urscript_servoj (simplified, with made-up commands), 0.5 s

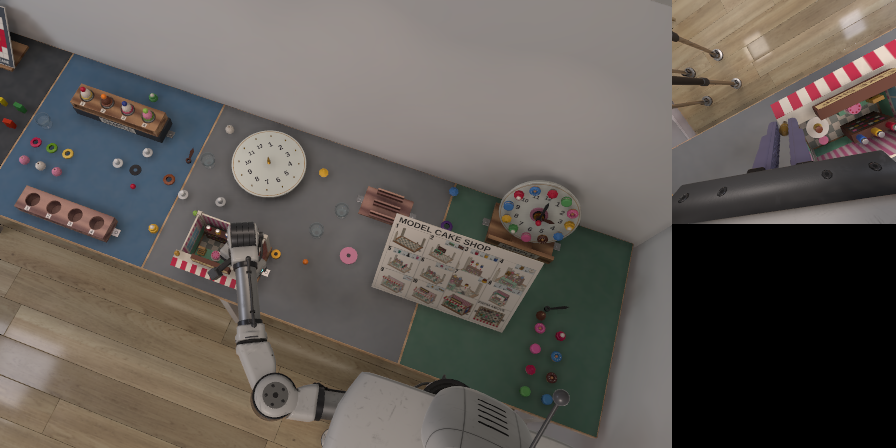R joints -110 99 91 83 -93 -98 43, 418 551 171, -17 4 -98, 27 96 -1, 13. Torso joints 648. Base. Camera 99 235 1643, 34 9 -94, 33 -94 3
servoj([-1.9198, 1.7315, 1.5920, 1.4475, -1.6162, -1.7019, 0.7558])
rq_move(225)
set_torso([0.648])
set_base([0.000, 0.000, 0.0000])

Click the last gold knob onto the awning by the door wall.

servoj([-1.9211, 1.7230, 1.5962, 1.4543, -1.6081, -1.6946, 0.7515])
rq_move(255)
set_base([0.000, 0.000, -0.0001])
